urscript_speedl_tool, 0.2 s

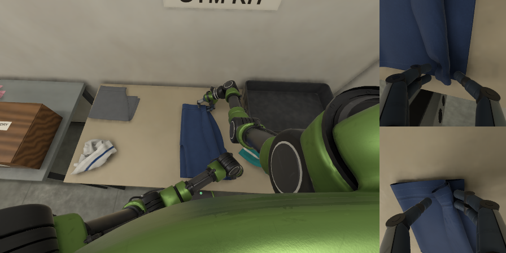R 94 897 574, -28 96 2, 96 28 -7, 43, tips 0 -30 146, 12 29 147, -12 30 147. L 183 897 148, -19 98 1, 98 19 -5, 42, tips 0 30 145, 12 -30 146, -12 -29 146. Base. Head -16 64. Camera 934, 0 90 44, 100 0 0

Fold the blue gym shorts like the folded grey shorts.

speedl(in_tool([-0.001, 0.012, 0.000, -0.25, -0.02, 0.04]), a=5) # right
rq_move(169) # right
set_thumb([0.000, 0.000, 0.000]) # right
set_index([0.000, 0.000, 0.000]) # right
set_middle([0.000, 0.000, 0.000]) # right
speedl(in_tool([0.001, 0.014, -0.001, -0.24, 0.00, 0.00]), a=5) # left
rq_move(170) # left
set_thumb([0.000, 0.000, 0.000]) # left
set_index([0.000, 0.000, 0.000]) # left
set_middle([0.000, 0.000, 0.000]) # left
set_base([0.000, 0.000, 0.00])
set_head([0.00, 0.00])
